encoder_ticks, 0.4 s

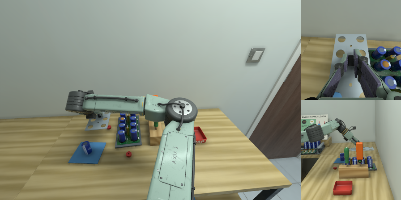R joints 40 103 -85 109 60 -82 -100, 844 105 140, 70 -9 -71, -13 -99 0, 13. Torso joints 600. Base. Camera 243 -24 552, 82 -23 -52, -27 -96 0
2504,3218,1085,3293,2727,1118,914,13,600,0,0,2048

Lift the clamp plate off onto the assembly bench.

2312,3225,1045,3140,2717,1100,942,7,600,0,0,2048
